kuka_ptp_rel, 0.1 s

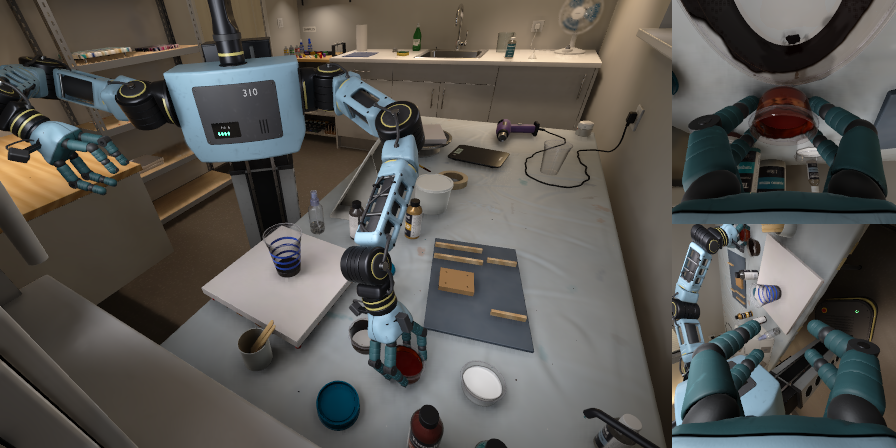R joints 64 120 -54 135 -31 70 -69, 297 -258 335, 12 69 -71, -12 -70 -70, 48, tips 18 -32 131, 19 32 131, -19 32 131, -19 -32 131. L joints 82 30 -115 65 68 -57 -2, 627 283 25, 33 27 -91, -63 78 0, 50, tips 19 32 131, 19 -33 131, -19 -33 131, -19 32 131. Torso joints 677. Base. Camera 961 136 602, -82 8 -57, 14 99 -6

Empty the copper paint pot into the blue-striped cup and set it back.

R: GRIP(47.9)
L: PTP_REL {A1 2.34, A2 2.64, A3 0.54, A4 4.51, A5 -0.13, A6 -2.13, A7 1.12}
L: GRIP(34.6)
